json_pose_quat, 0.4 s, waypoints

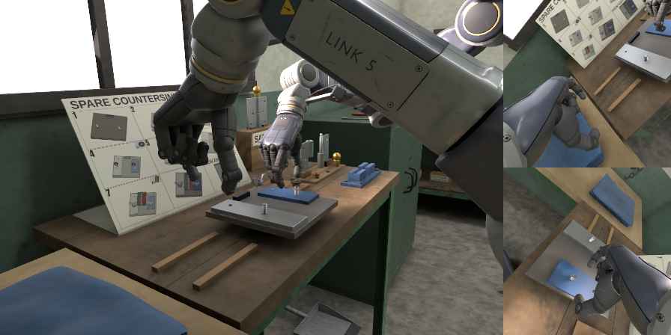R 452 9 79, -6 -4 -100, 20 98 -5, 38, tips 16 11 118, 17 83 118, 6 44 67, -10 43 58, -22 41 52. L 452 343 172, 0 0 -100, -88 47 0, 41, tips 15 -9 117, 15 -85 118, 6 -44 74, -10 -40 66, -21 -39 59. Base. Camera 241 707 296, 38 -89 -25, -92 -38 -4
{"right": {"position": [0.452, 0.009, 0.079], "rotation": [0.028, -0.099, -0.994, 0.021], "gripper": 0.038, "thumb": [0.016, 0.011, 0.118], "index": [0.017, 0.083, 0.118], "middle": [0.006, 0.044, 0.067], "ring": [-0.010, 0.043, 0.058], "little": [-0.022, 0.041, 0.052]}, "left": {"position": [0.452, 0.343, 0.172], "rotation": [0.002, 0.516, -0.857, 0.000], "gripper": 0.041, "thumb": [0.015, -0.009, 0.117], "index": [0.015, -0.085, 0.118], "middle": [0.006, -0.044, 0.074], "ring": [-0.010, -0.040, 0.066], "little": [-0.021, -0.039, 0.059]}, "base": [0.000, 0.000, 0.000]}

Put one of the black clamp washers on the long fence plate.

{"right": {"position": [0.452, 0.009, 0.116], "rotation": [0.029, -0.099, -0.994, 0.021], "gripper": 0.041, "thumb": [0.015, 0.009, 0.117], "index": [0.015, 0.085, 0.118], "middle": [0.006, 0.044, 0.073], "ring": [-0.010, 0.040, 0.065], "little": [-0.021, 0.040, 0.059]}, "left": {"position": [0.453, 0.343, 0.172], "index": [0.015, -0.084, 0.118], "little": [-0.022, -0.039, 0.059]}}
